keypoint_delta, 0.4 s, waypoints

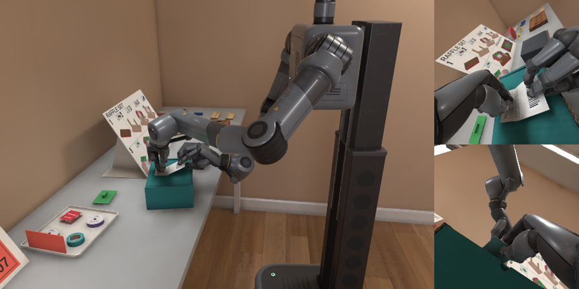R -131 507 1121, -94 35 -6, -35 -94 -2, 0, tips 17 39 123, 24 51 125, 6 52 124, -14 43 57. L -204 521 1115, -3 100 8, 40 8 -91, 0, tips 17 -42 123, 24 -52 125, 6 -49 124, -14 -42 57. Base. Camera 622, -1 36 93, 100 2 0

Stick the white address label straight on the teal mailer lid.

R497494500501503500500504500t500500500i500502500m500502500r500500500 L499507500502499500502499500t500493497i500505498m500503499r500500499 B500500500
